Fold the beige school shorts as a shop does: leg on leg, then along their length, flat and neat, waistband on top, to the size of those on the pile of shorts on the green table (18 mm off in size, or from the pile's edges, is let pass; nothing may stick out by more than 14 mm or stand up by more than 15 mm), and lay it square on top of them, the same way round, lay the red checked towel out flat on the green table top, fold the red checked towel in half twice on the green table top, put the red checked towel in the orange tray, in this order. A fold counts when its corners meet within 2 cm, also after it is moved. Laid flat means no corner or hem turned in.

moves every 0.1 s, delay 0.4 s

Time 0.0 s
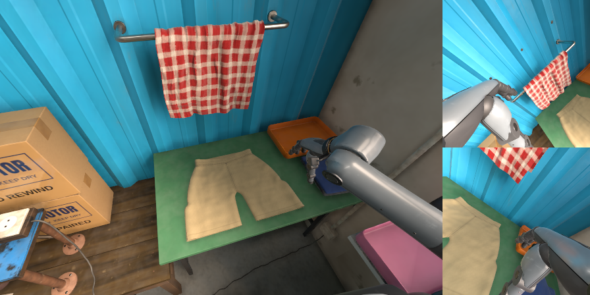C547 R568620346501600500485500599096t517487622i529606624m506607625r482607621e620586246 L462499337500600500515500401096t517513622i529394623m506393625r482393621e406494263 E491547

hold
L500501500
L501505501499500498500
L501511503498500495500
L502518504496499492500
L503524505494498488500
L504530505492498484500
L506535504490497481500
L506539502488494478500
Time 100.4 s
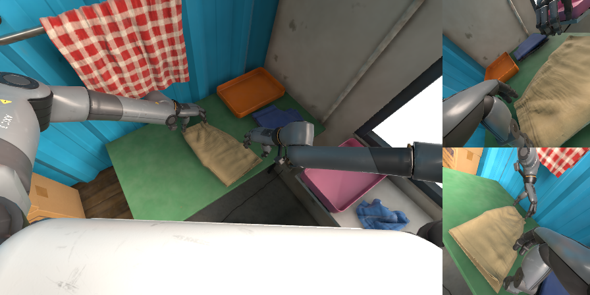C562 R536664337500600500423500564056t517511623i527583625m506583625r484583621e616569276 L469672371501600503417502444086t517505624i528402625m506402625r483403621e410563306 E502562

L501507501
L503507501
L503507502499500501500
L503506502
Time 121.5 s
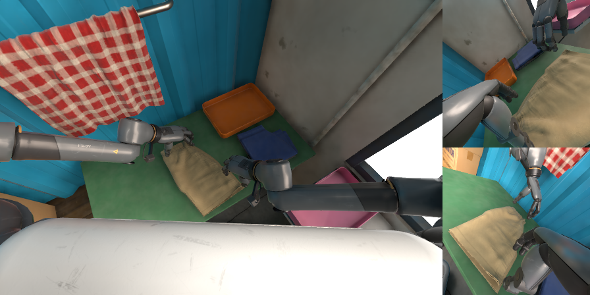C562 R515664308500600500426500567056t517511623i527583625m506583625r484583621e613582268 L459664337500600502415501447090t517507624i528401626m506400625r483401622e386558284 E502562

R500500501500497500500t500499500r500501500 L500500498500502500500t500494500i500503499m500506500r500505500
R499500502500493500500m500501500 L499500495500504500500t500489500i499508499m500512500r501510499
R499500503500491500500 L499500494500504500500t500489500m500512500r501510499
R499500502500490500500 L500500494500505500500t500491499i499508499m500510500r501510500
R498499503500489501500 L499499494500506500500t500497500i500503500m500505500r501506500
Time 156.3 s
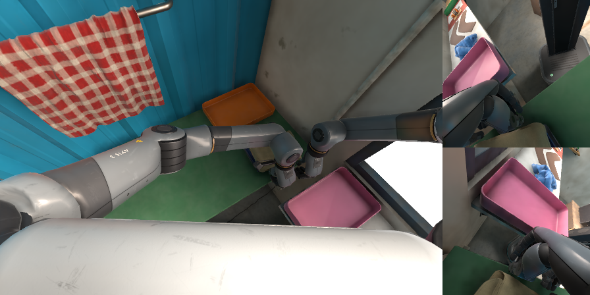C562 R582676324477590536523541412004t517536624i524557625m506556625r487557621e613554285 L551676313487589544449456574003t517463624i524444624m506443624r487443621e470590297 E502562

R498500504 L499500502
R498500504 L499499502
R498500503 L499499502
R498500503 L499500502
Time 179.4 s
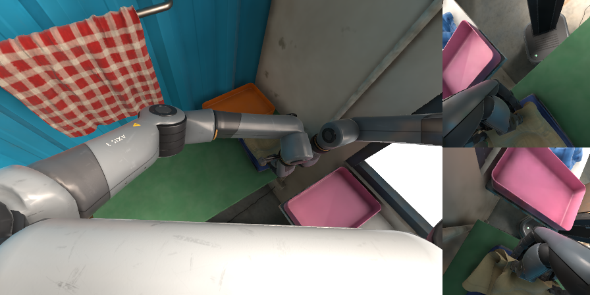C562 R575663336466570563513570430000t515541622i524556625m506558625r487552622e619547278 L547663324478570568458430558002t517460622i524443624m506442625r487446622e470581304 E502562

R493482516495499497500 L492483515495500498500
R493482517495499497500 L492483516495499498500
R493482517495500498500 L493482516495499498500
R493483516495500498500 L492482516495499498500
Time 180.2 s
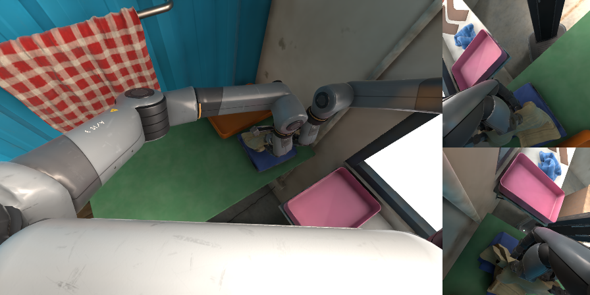C562 R569648348469578554518560422000t515541622i524556625m506558625r487552622e614542285 L542648336480578559454439565002t516460622i524443624m506442625r487445622e462575310 E502562

R493483517496499497500 L492483515496499498500
R493484516496499498500 L492484515496499498500
R493484516496500498500 L492484515496499498500
R494485515496500498500 L493485514496499498500
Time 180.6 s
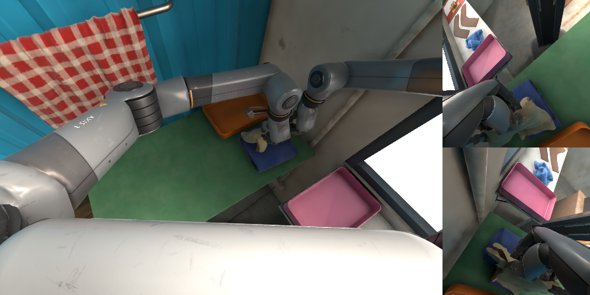C562 R566641355471583548520555419000t515541622i524556625m506558625r487552622e610540290 L539641342482583553452445568002t516460622i524443624m506442625r487445622e458573311 E502562

R494486515496499498500i498481491 L492486514496499498500
R494487514496499498500 L492488513496500498500
R494489514496500498500 L493489513496500498500
R494489513496500498500 L493489512497500498500
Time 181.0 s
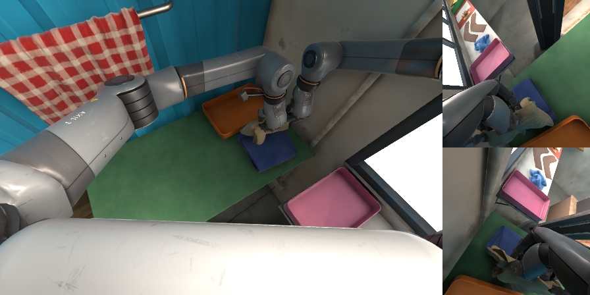C562 R563634361473586543523549416000t515541622i524556625m506558625r487552622e604539296 L536634349484586548449451571002t516460622i524443624m506442625r487445622e456570313 E502562

R495490512497500498500 L494490511497499498500
R495492511497500498500 L494492510497499499500
R496493510497500498500m500489495 L495493508497500499500
R497493509497500498500 L495494507497500499500
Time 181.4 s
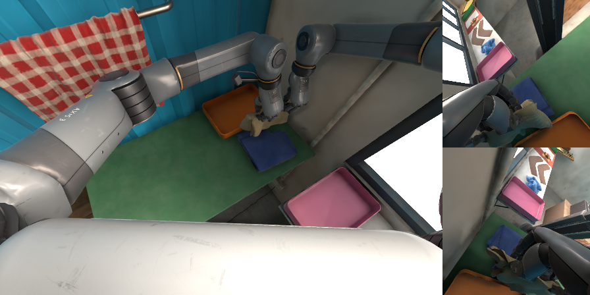C562 R560628367475590537525543413000t515541622i524556625m506558625r487552622e597539301 L533628355486590542447458574002t516460622i524443624m506442625r487445622e455568314 E502562

R498496505 L497496505498500499500
hold
hold
hold
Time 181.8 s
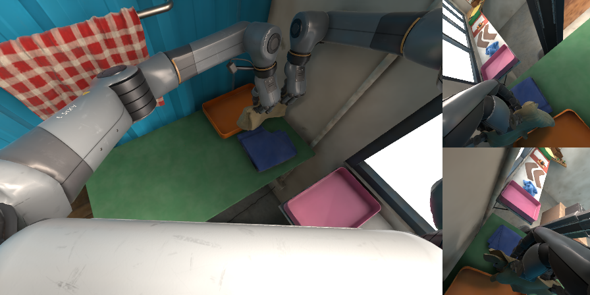C562 R558625372477592532526537411000t515542622i524556625m506558625r487552622e591540305 L531625359488592538446462575002t516460622i524443624m506442625r487445622e455566314 E502562

hold
hold
hold
hold
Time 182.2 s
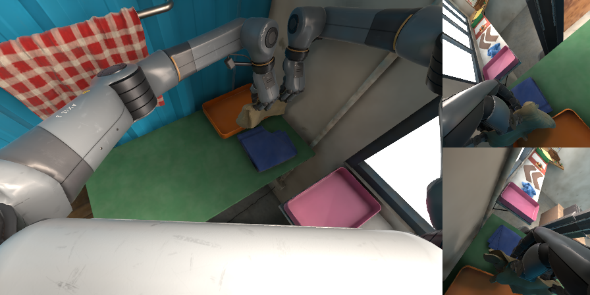C562 R557624373478593530526536410000t515542622i524556625m506557625r487552622e589541306 L530624360489593536446464576002t516460622i524443624m506442625r487445622e456566314 E502562

hold
hold
hold
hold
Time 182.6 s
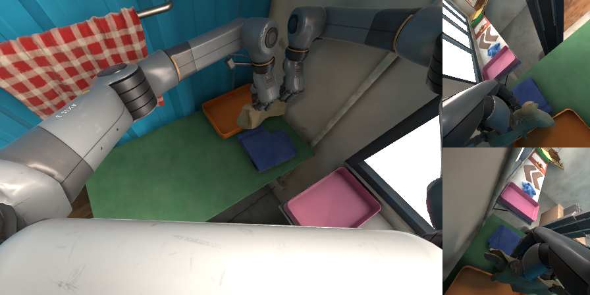C562 R557624373478593531526536410000t515542622i524556625m506557625r487552622e589541306 L530624360489593536446464576002t516460622i524443624m506442625r487445622e456566314 E502562

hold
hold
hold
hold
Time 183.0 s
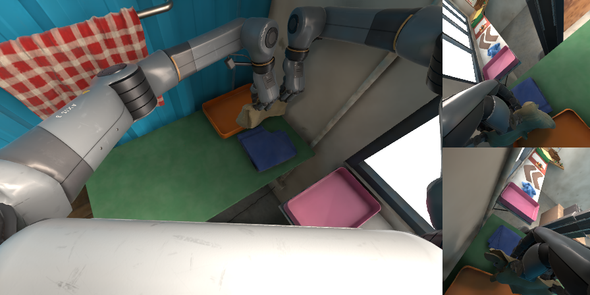C562 R557624373478593531526536410000t515542622i524556625m506557625r487552622e589541306 L530624360489593536446464576002t516460622i524443624m506442625r487445622e456566314 E502562

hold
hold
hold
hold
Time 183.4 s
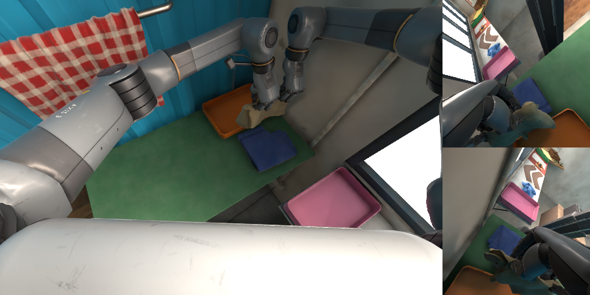C562 R557624373478593531526536410000t515542622i524556625m506557625r487552622e589541306 L530624360489593536446464576002t516460622i524443624m506442625r487445622e456566314 E502562

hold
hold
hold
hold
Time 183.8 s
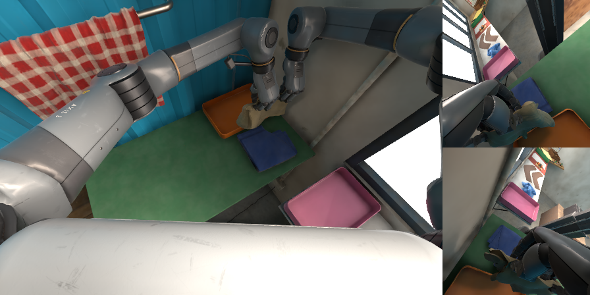C562 R557624373478593531526536410000t515542622i524556625m506557625r487552622e589541306 L530624360489593536446464576002t516460622i524443624m506442625r487445622e456566314 E502562

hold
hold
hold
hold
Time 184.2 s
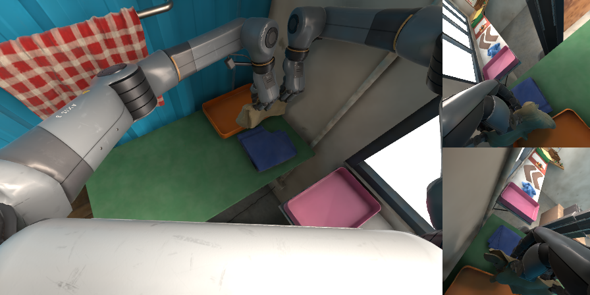C562 R557624373478593531526536410000t515542622i524556625m506557625r487552622e589541306 L530624360489593536446464576002t516460622i524443624m506442625r487445622e456566314 E502562

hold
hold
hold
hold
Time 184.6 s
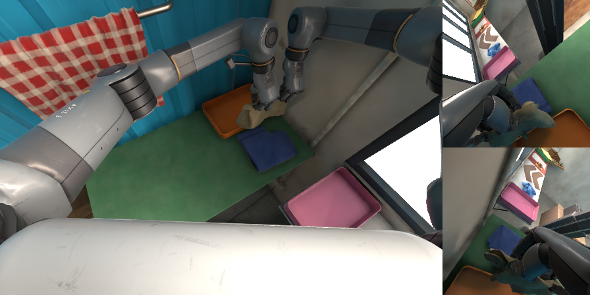C562 R557624373478593531526536410000t515542622i524556625m506557625r487552622e589541306 L530624360489593536446464576002t516460622i524443624m506442625r487445622e456566314 E502562

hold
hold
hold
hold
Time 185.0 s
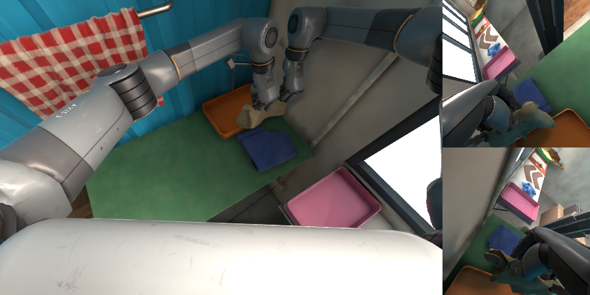C562 R557624373478593531526536410000t515542622i524556625m506557625r487552622e589541306 L530624360489593536446464576002t516460622i524443624m506442625r487445622e456566314 E502562

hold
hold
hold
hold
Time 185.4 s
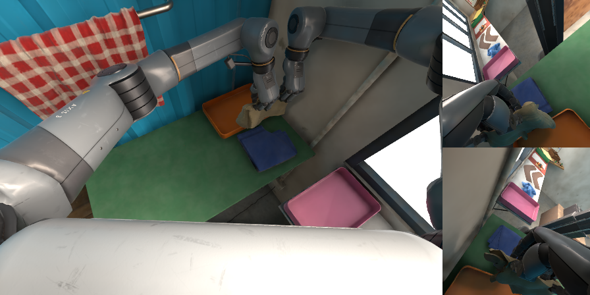C562 R557624373478593531526536410000t515542622i524556625m506557625r487552622e589541306 L530624360489593536446464576002t516460622i524443624m506442625r487445622e456566314 E502562

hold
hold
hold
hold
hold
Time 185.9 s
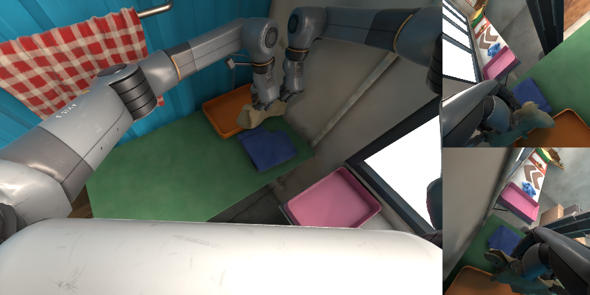C562 R557624373478593531526536410000t515542622i524556625m506557625r487552622e589541306 L530624360489593536446464576002t516460622i524443624m506442625r487445622e456566314 E502562

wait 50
R501503499501500501500 L500504498501500500500
R502507498503500501500 L500508497503500501500
R502510497503500501500 L500510497504500502500
R503511496503500502500 L501511496504500502500
R503512495504500502500 L502512495504500502500
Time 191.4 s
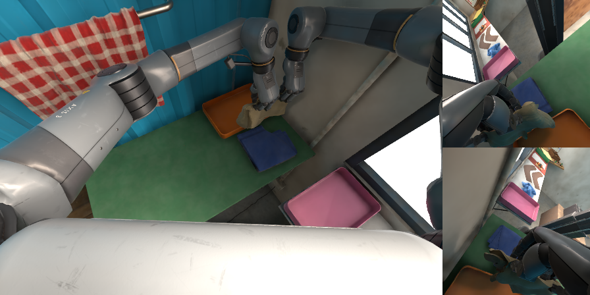C562 R557624373478593531526536410000t515542622i524556625m506557625r487552622e589541306 L530624360489593536446464576002t516460622i524443624m506442625r487445622e456566314 E502562

R503513495505500502500 L502513495504500502500
R504514494505500503500 L502514494504500502500
R504515493505500503500 L503515493505500502500
R504515493505500502500 L503515493506500502500
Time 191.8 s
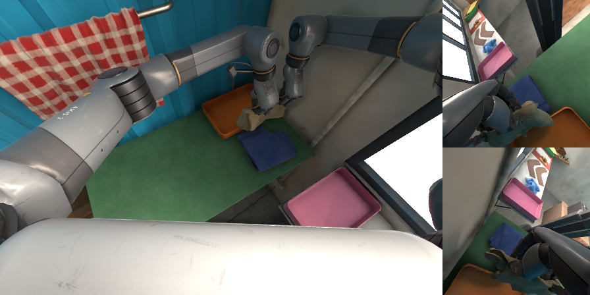C562 R557628372476590535525541412000t515542622i524556625m506557625r487552622e591541305 L530628359487590541447458574002t516460622i524443624m506442625r487445622e455567314 E502562

R504515493505500503500e511501492 L503515492506500502500
R504515492505500503500e511500492 L503515492506500503500r500503499
R505515491506500503500 L503515492506500503500
R505515490506500503500 L504515491506500502500
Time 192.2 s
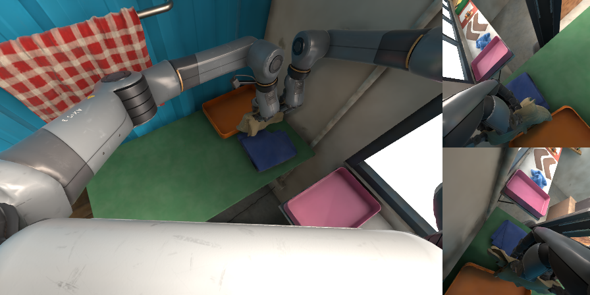C562 R558634370473586542524548416000t515541622i524556625m506557625r487552622e596543302 L532634357484587547448451571002t516460622i524443624m506442625r487445622e455569313 E502562

R505515490506500503500 L505515490505500502500
R506514490505500503500 L505515489505500503500
R505514489505500503500 L504514489506500503500
R505514490505500503500 L504513490505500502500
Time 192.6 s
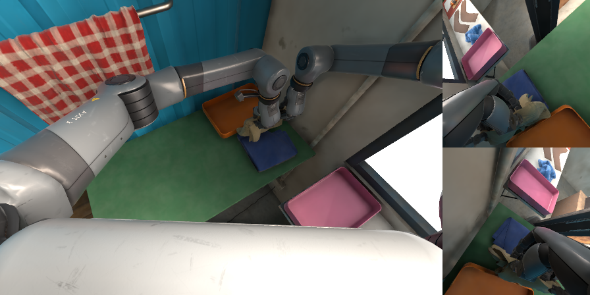C562 R560640367469581549522556420000t515541622i524556625m506557625r487552622e601543298 L533640354480581555451443566002t516460622i524443624m506442625r487446622e456570313 E502562

R505513490505500502500 L505513490505500502500
R505512490504500502500 L505512490504500502500
R505511490504500502500 L504511490504500501500
R505510491503500502500 L504510490503500501500
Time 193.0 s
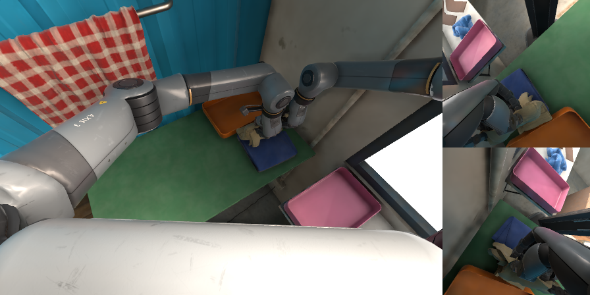C562 R562646363466576555519564425000t515541622i524556625m506557625r487552622e606545294 L535646350477575561453436561002t516460622i524443624m506442625r487446622e458572312 E502562

R504509491503500502500 L504509491503500501500t505472487
R504507492 L503508493503500501500
R503506493502500501500 L503507493502500501500
R501503496 Li498518493m500511495r500503499
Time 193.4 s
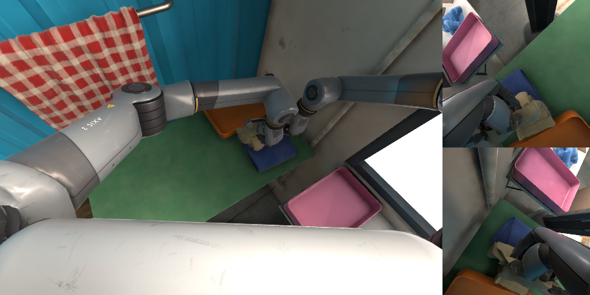C562 R564651359464571560517569429000t515541622i524556625m506557625r487552622e610546290 L537651346475571566455431557002t516460622i524443624m506442625r487446622e461573311 E502562

hold
R500500500
Lt505471486i498519492r500503499
Lm500511495
